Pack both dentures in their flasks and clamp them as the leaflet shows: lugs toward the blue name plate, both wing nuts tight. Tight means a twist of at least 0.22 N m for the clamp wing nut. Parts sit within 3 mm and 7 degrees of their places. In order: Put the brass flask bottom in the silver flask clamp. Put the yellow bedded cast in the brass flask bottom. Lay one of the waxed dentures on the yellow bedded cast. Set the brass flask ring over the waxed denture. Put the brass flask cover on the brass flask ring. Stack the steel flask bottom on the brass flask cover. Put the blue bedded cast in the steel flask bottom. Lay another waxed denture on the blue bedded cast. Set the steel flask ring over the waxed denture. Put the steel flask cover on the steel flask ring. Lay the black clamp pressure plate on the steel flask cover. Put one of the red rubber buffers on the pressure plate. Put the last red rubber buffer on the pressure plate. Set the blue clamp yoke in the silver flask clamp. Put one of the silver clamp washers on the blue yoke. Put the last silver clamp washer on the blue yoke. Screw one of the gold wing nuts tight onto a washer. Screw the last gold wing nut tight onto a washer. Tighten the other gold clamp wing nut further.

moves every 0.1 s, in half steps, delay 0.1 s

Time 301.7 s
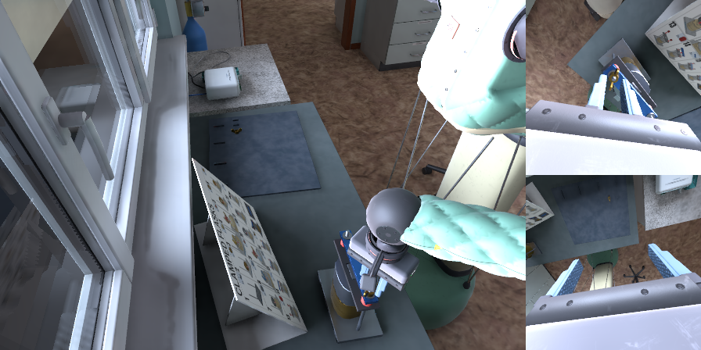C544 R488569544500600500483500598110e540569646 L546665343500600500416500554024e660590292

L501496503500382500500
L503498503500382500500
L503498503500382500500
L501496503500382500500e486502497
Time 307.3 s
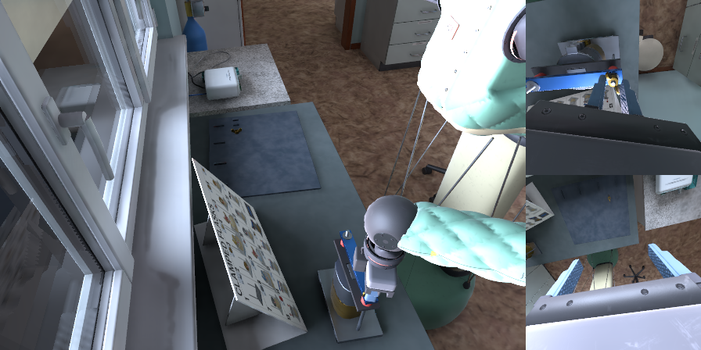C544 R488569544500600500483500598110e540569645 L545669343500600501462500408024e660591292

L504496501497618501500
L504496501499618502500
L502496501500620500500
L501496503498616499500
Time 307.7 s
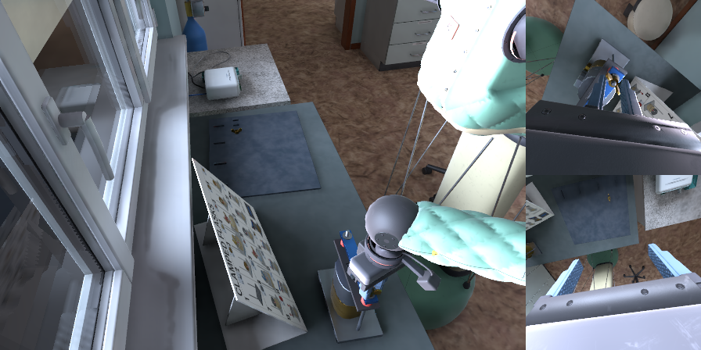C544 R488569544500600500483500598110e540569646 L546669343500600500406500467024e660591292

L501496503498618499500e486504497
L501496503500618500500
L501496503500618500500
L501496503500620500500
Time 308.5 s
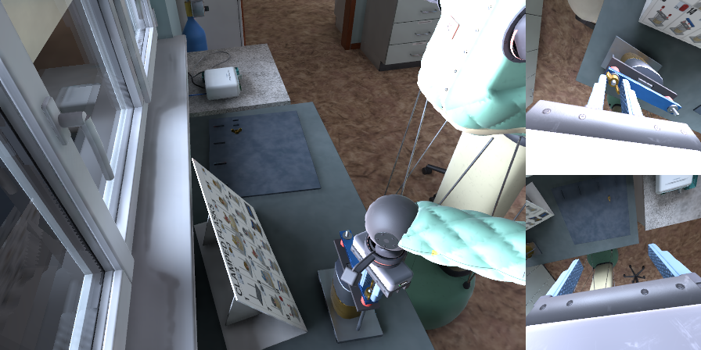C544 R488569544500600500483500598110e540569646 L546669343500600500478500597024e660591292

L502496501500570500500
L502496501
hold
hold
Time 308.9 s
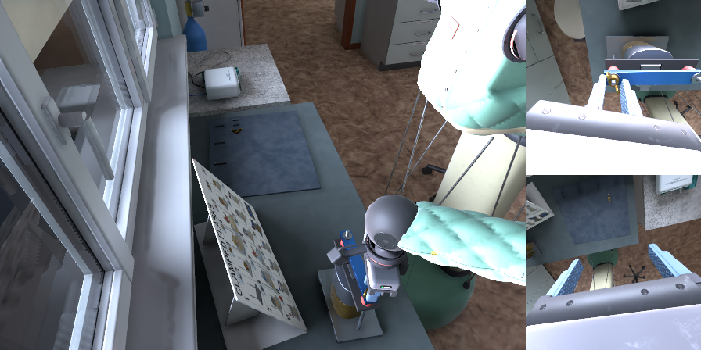C544 R488569544500600500483500598110e540569646 L546669343500600500508500600024e660591292

L502492501500500500507
L502484501
L501478503
L503472505
L502454507500492500500
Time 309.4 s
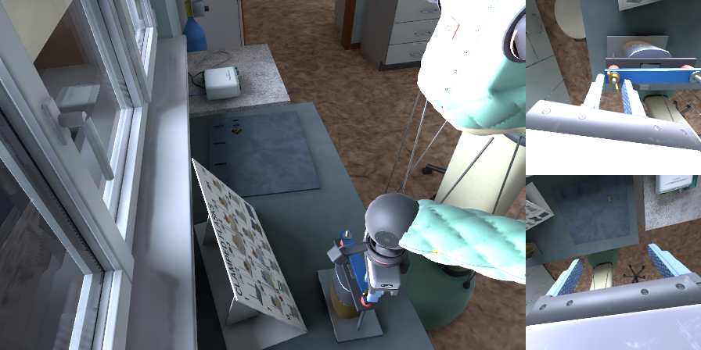C544 R488569544500600500483500598110e540569645 L546667342500600500508500600031e660591292

L498438512500482500500
L490438530498474499500
L480450554498468499500
L471474575500464500500e422532501
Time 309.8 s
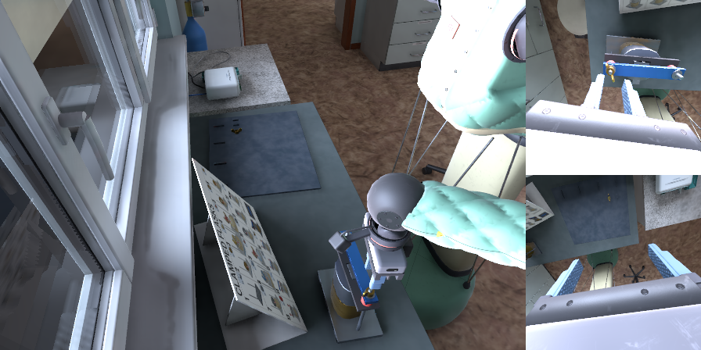C544 R489569544500600500483500598110e540569646 L544655347500600500495500600031e656592292

L466492583500460500500e410536504
L465500587500460500500e404546508
L468504590500460500500
L468502589500460500500
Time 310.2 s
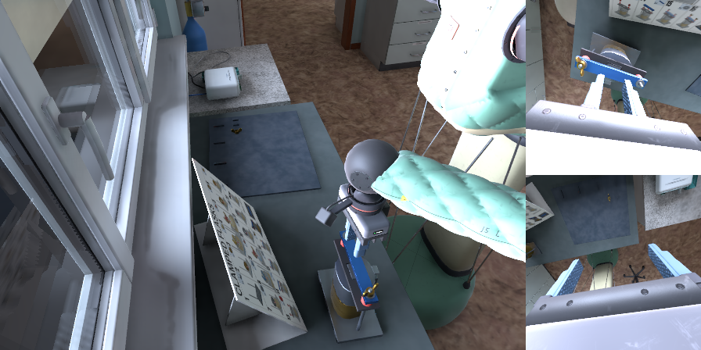C544 R488569544500600500483500598110e540569645 L537654361500600500470500596031e644597292

L468502590500460500500
L466504588500462500500
L466506590500462500500
L466506590500460500500
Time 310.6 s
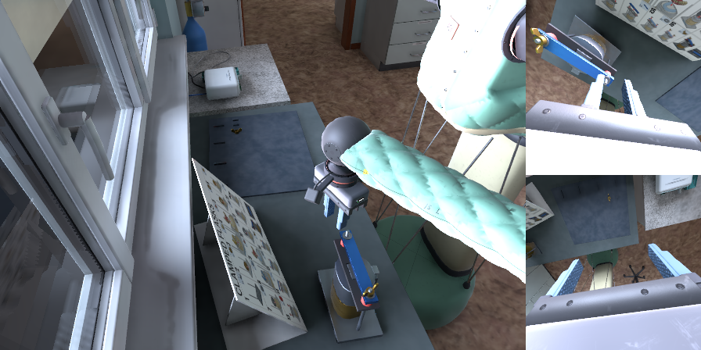C544 R488569544500600500483500598110e540569646 L529655381500600500442500581031e620609298

L467506586499460502500
L467506586501460503500
L466506588502460501500e404538548
L467508586500462500500
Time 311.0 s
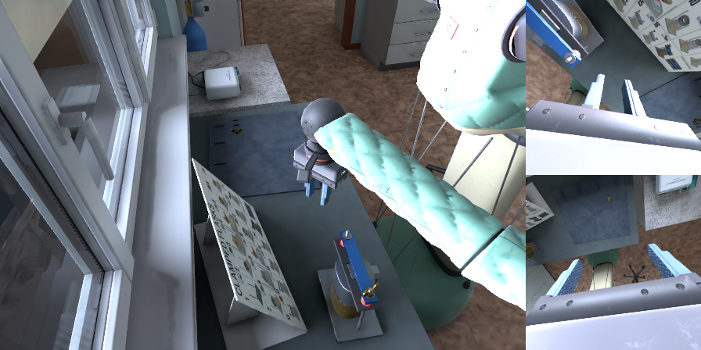C544 R488569544500600500483500598110e540569646 L521657400500600500421500561031e601617306

L467508586500462500500
L466510588500460500500
L466510588500460500500
L467510586499460502500
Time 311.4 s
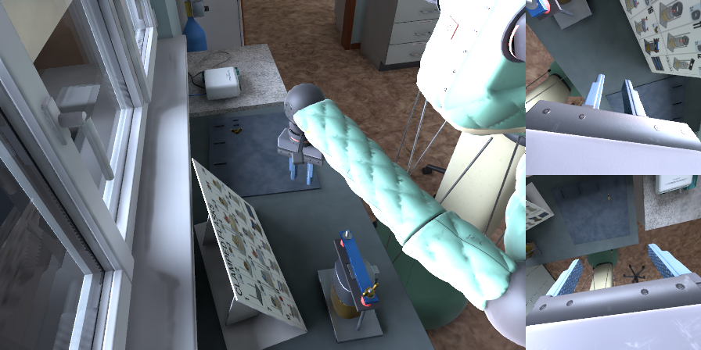C544 R488569545500600500483500598110e540569646 L514660417500600500407500537031e583625317

L467510586501460503500
L468508584502460501500
L467508586500460500500e423508567
L468508582500462500500e424486563
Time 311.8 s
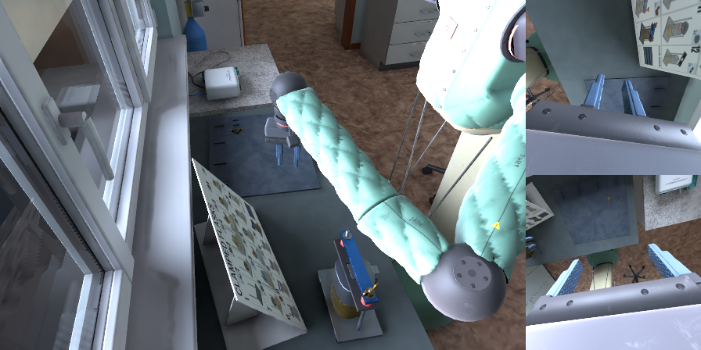C544 R488569545500600500483500598110e540569646 L506662435500600500400500509031e568630331

L465508585499462502500e429498567
L468510582502462501500e439520575
L468510582502460501500
L468510582500460500500e439500575
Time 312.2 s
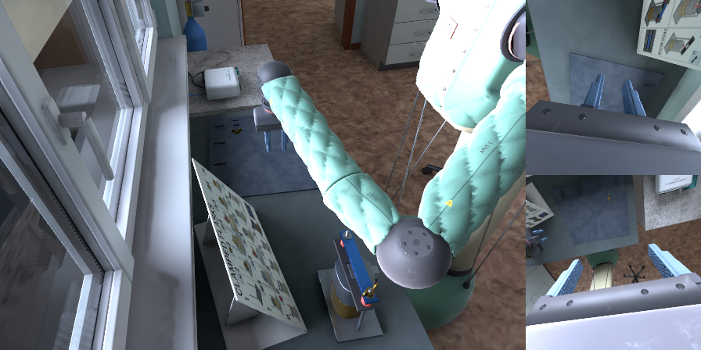C544 R488569545500600500483500598110e540568646 L499665453500600500402500481031e555631345

L467510586499462502500e437484574
L467506586501462503500e442492578
L467508586502460501500
L468510584502460501500
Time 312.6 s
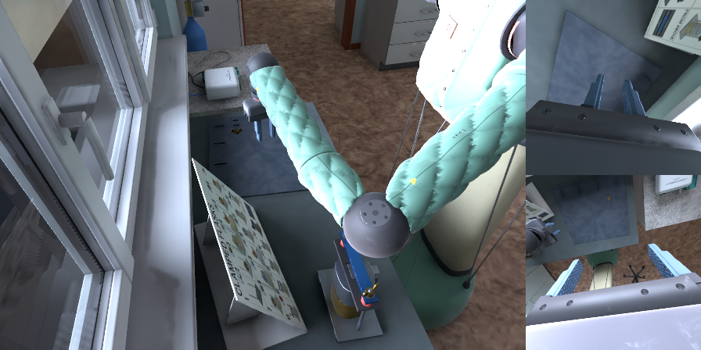C544 R488569545500600500483500598110e540568646 L491667471500600500411500454031e543630360

L468508584499460502500
L468508584499462502500
L467508586502460501500
L468510582502462501500
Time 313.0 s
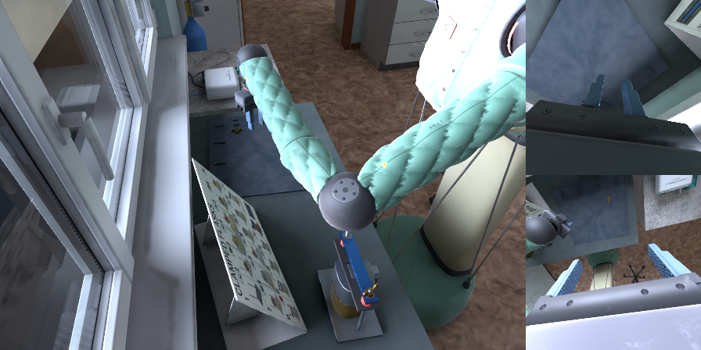C544 R488569545500600500483500598110e540568645 L485669487500600499425500434031e537633374

L468510584502462501500
L467508586499460502500e473508599
L466508583499460502500e476504597
L468506584501460503500e480504599
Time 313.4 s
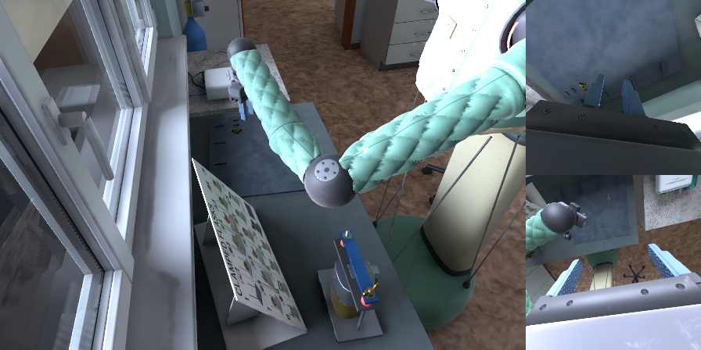C544 R488569545500600500483500598110e540568645 L476672507501600499450500413031e530636397

L468508584501460503500
L468510584501460503500
L466516583501462503500
L470528576502462501500
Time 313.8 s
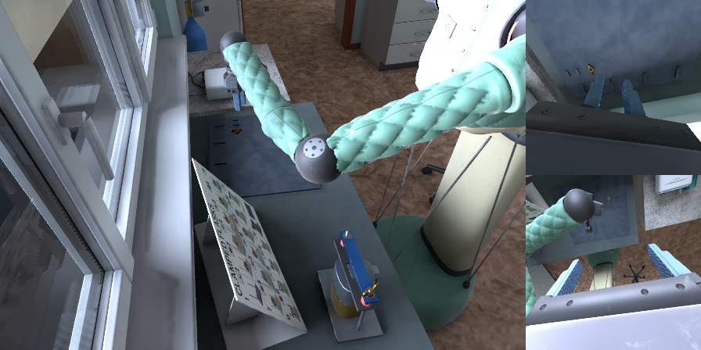C544 R488569545500600500483500598110e539568645 L469675524500600500477500403031e528638416

L473544569500460500500
L481562551499460502500e508518577
L487576534501462503500
L493584515501462503500
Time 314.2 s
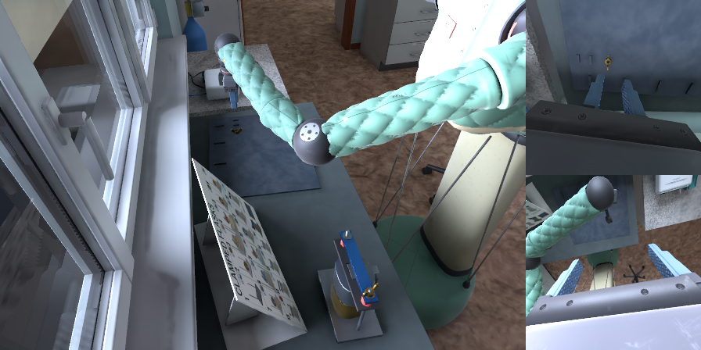C544 R488569545500600500483500598110e539568645 L464684537501600499502499400031e529640429

L499588504501462503500
L502572501501468503500
L503556499502476501500
L503526499500488500500
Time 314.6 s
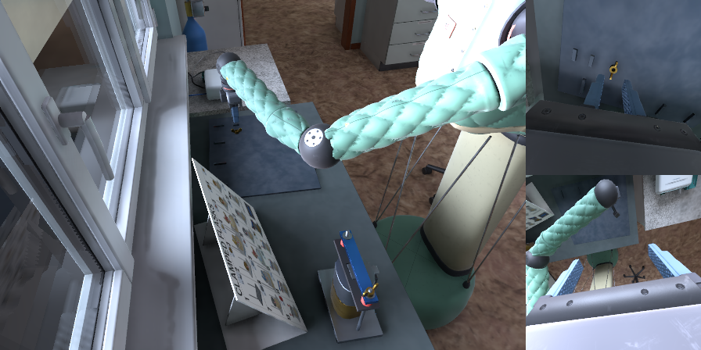C544 R488569545500600500483500598110e539568645 L462703539500600500529500404031e534651434

L501508496
hold
hold
hold
hold
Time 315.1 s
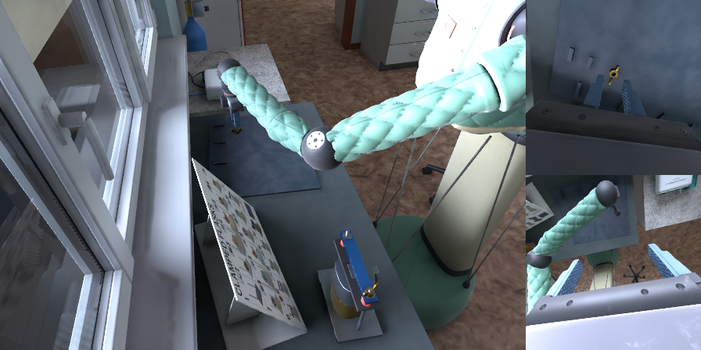C544 R488569545500600500483500598110e539568645 L462705539500600500532500405031e534651434

L503496497
L502496494
hold
hold
hold
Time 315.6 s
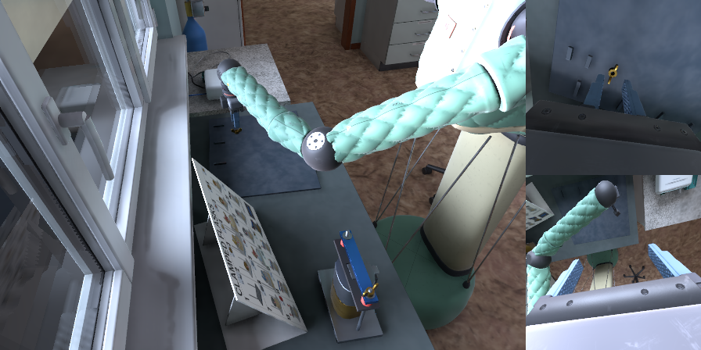C544 R488569545500600500483500598110e539568645 L462705539500600500532500405031e534651434

L504520501
L504544501e507508523
L504552501
L501538498
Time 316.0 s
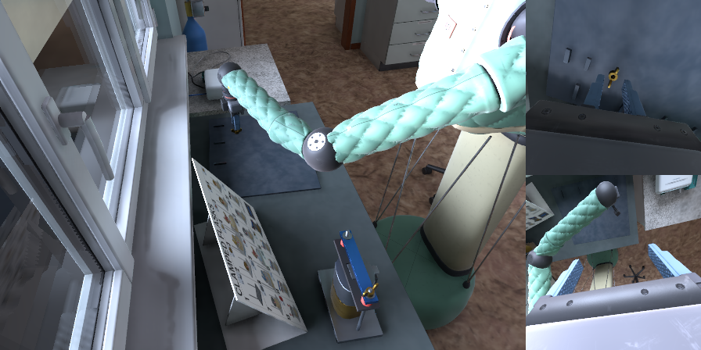C544 R488569545500600500483500598110e539568645 L462711539500600500532500405031e535653435

L503522499
hold
hold
hold
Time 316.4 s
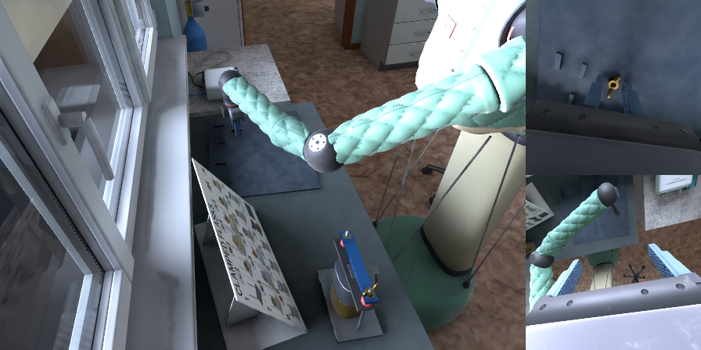C544 R488569545500600500483500598110e539568645 L462716539500600500532500405031e536654436

L503496499500500500469
hold
hold
hold
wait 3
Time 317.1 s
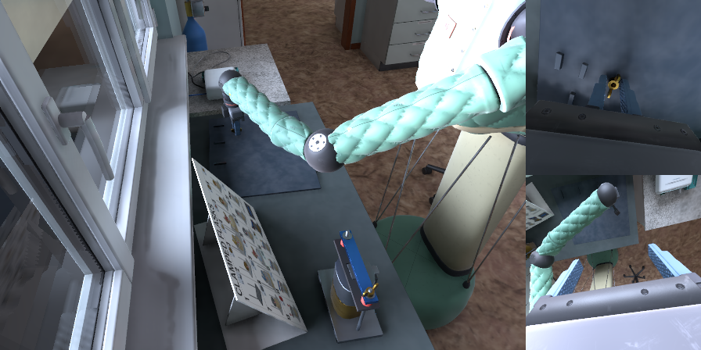C544 R488569545500600500483500598110e539568645 L462716539500600500532500405016e536654436

hold
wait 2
Le494486513
Le481466506
Le473452504
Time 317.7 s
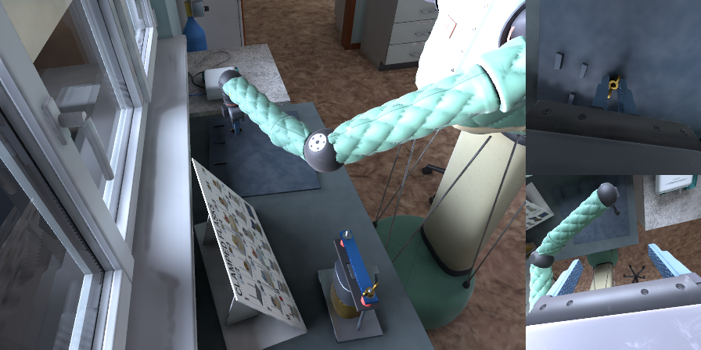C544 R488569545500600500483500598110e539568645 L462716539500600500532500405016e534651435

Le472446503
Le473444506
L503496499e476446509
Le480452515
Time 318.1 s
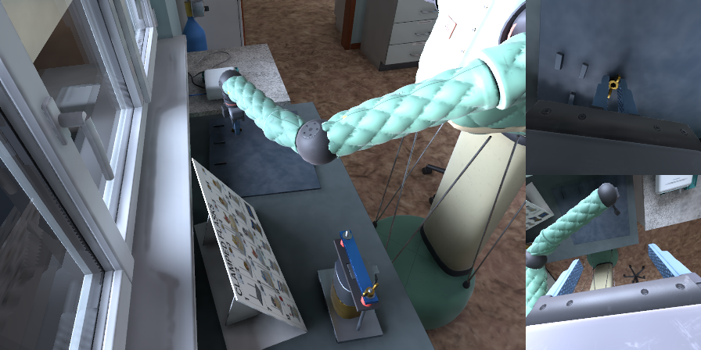C544 R488569545500600500483500598110e539568645 L462716539500600500532500405016e528640432

L503496499
hold
hold
hold
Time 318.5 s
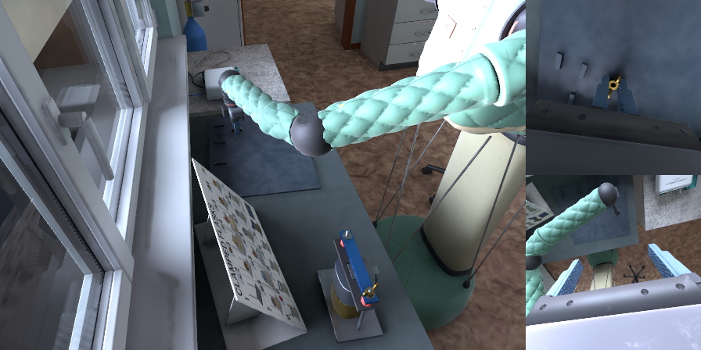C544 R488569545500600500483500598110e539568645 L462716539500600500532500405016e527637432

L508470488502498501500
L515444473502496501500
L527434444500494500500e491478440
L540446418500492500500
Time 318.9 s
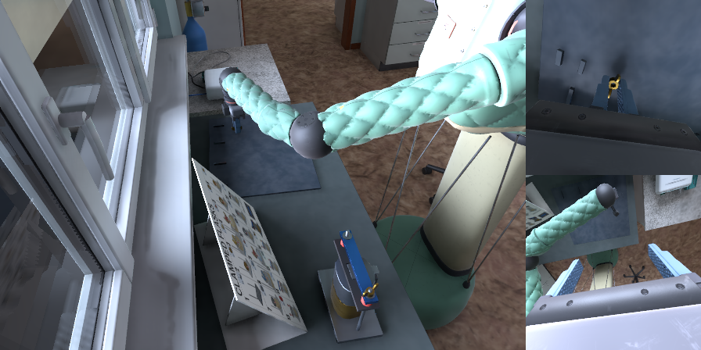C544 R488569545500600500483500598110e539568645 L464709536500600500534501406016e526634423

L545456403500490500500
L551464397499488497500
L552466395499488497500e517498398
L552468395499490497500e518492401
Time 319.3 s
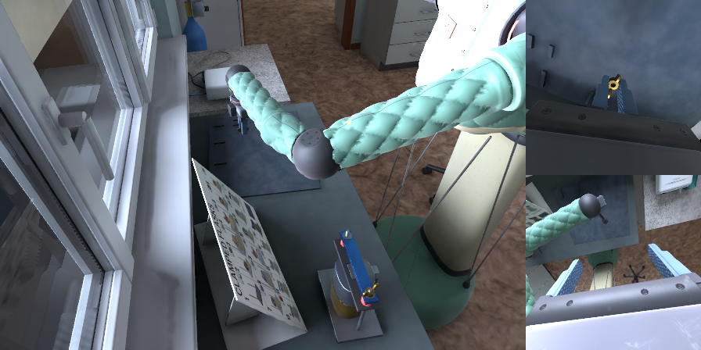C544 R488569544500600500483500598110e539568645 L473701516499600500541500409016e528632399

L551466397500490500500e523490400
L552466395500488500500e529494400
L551468397501488498500e534494406
L550468394499490497500
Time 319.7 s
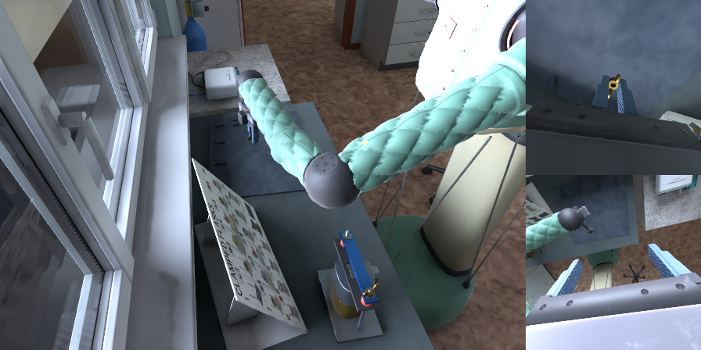C544 R488569545500600500483500598110e540568645 L484694495499600500548501412016e535630376

L551468397499490497500
L552466395500488500500
L551466397500488500500e548484408
L550466394500490500500e551478410
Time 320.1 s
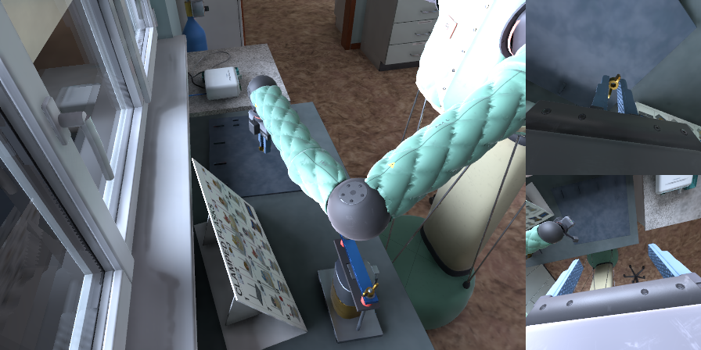C544 R488569545500600500483500598110e540568645 L493689477499600500554501416016e542628361

L550468394499490497500e557480412
L549468396499488497500e562484415
L551468397499488497500e566482417
L552466395500488500500e572478417
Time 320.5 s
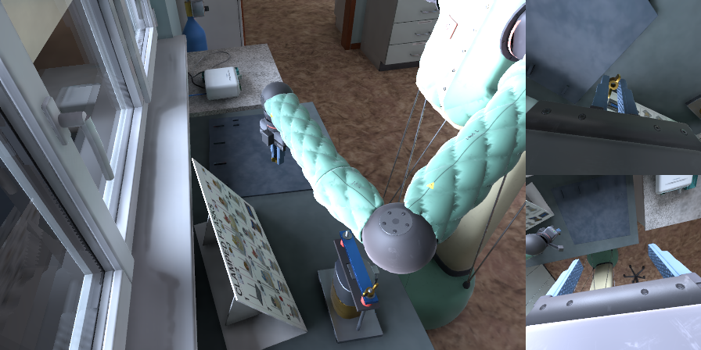C544 R488569545500600500483500598110e540568646 L504682454499600500561500421016e559623336

L550466394500490500500e576472418
L550468394500490500500e579468423
L551468397501490498500
L552466395501488498500
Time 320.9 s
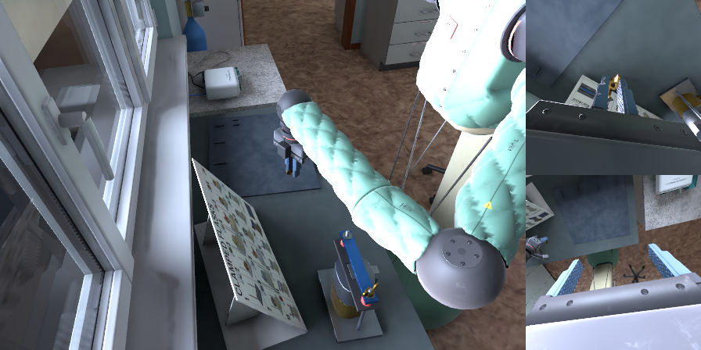C544 R488569545500600500483500598110e540568646 L514675432499600500567501426016e577616319

L551468399500488500500
L549468398498488499500
L549468398498490499500e597464442
L549468398500490500500e599458449
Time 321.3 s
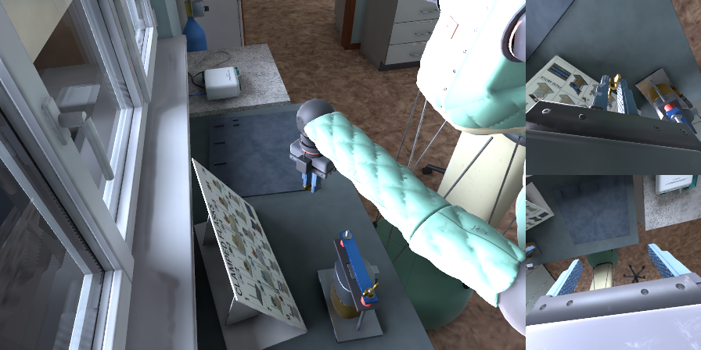C544 R488569545500600500483500598110e540569646 L525669411500600500573500431016e598609305

L551468397500490500500
L551468397500488500500
L546474406501490498500
L542482413501490498500
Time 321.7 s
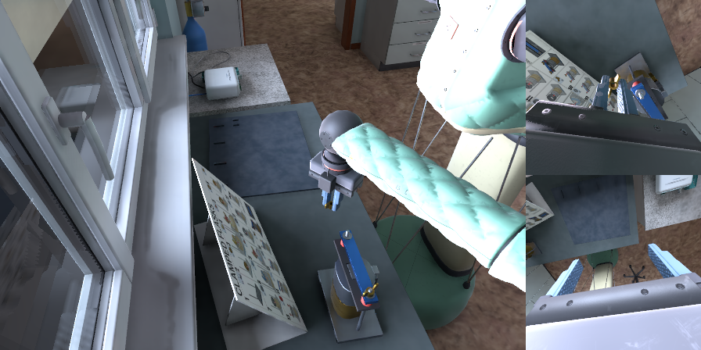C544 R488569544500600500483500598110e540569646 L533664393499600500577501436016e616603297

L531504439
L518520464498496499500
L507518485
hold
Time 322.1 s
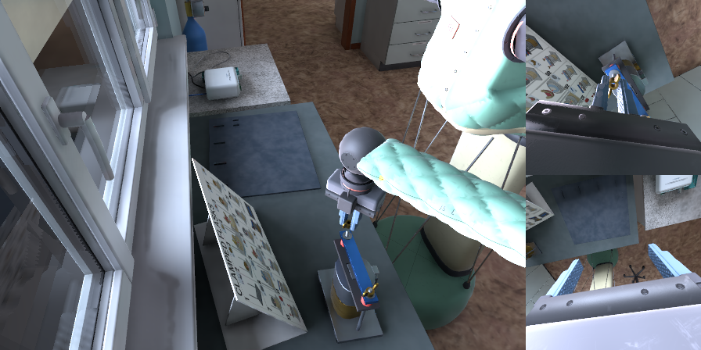C544 R489569544500600500483500598110e540569646 L540664379500600500580500440016e632598294

hold
L503496503
hold
hold
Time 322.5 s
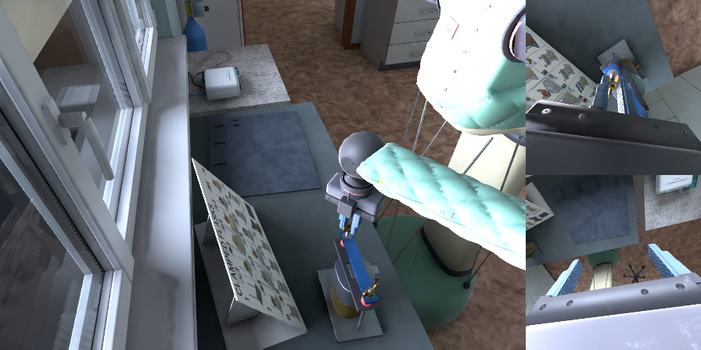C544 R488569544500600500483500598110e540569646 L540665379500600500580500440016e633599293

L501498503
L503498505
hold
hold
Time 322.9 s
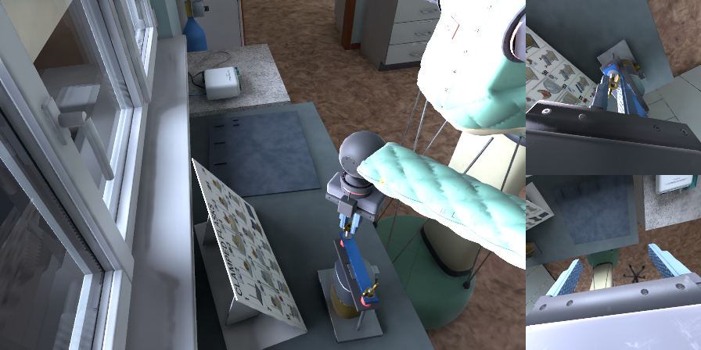C544 R488569544500600500483500598110e540569646 L540665379500600500580500440016e633599294

hold
L502500501
L501502498
L501506498
L502510501
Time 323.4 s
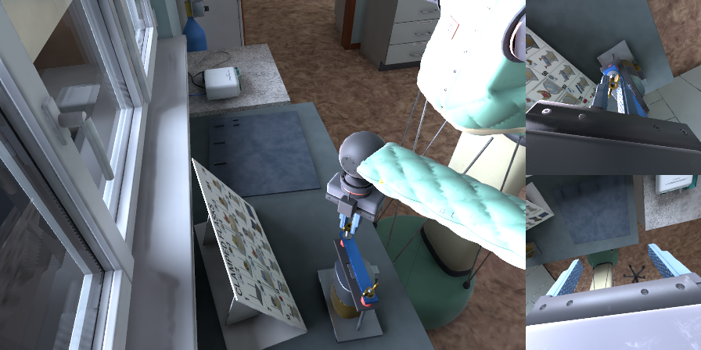C544 R488569544500600500483500598110e540569646 L540666379500600500580500440016e633599294

L501510503
L502504501
L502500501
hold
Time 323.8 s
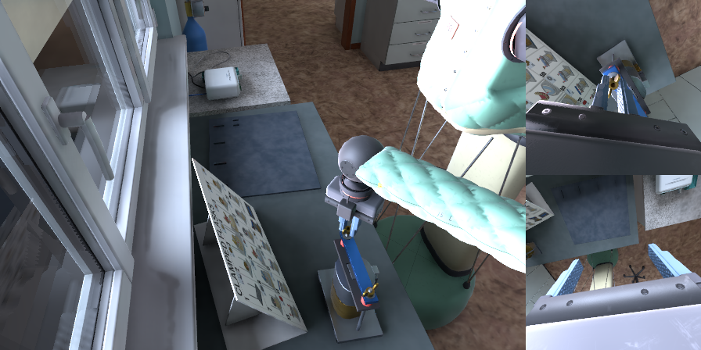C544 R488569544500600500483500598110e540569646 L540668379500600500580500440016e633600294

hold
hold
L503504503
L503510503
L502510501
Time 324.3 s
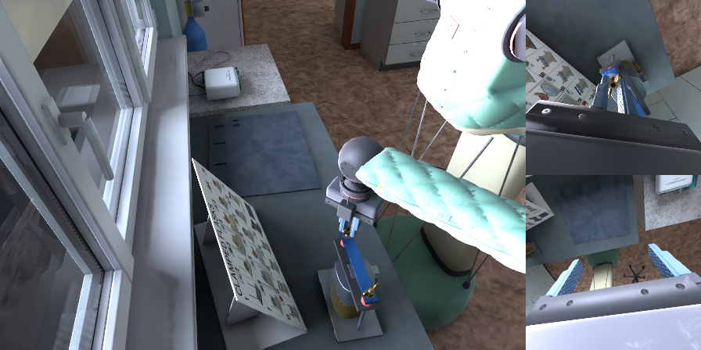C544 R488569544500600500483500598110e540569646 L540669379500600500580500440016e632600294

L502506501
hold
hold
L502500501500544500500e489498501
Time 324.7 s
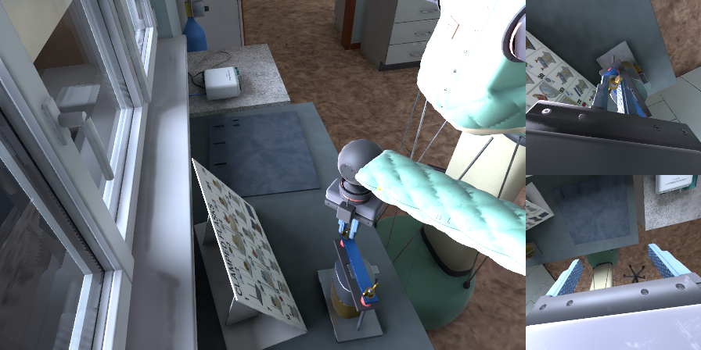C544 R488569544500600500483500598110e540569646 L540670379500600500580500440015e632600294

L503500499500588500500
L503500499500608500500
L503500499500610500500
L502500501499610502500e489500503
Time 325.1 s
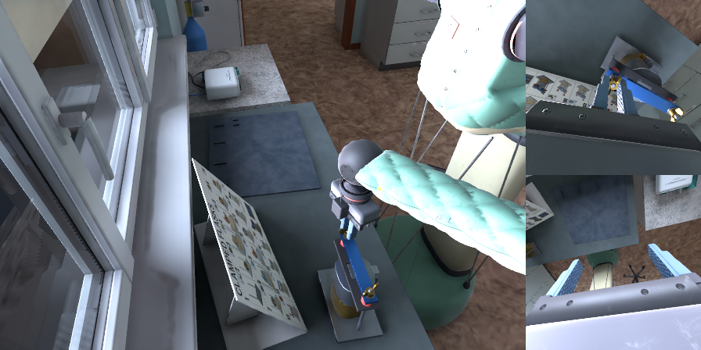C544 R488569544500600500483500598110e540569646 L540670379500600500526500403015e632599294

L502500501499612502500
L502500501500610500500
L502500501498614499500e487500502
L502500501498612499500
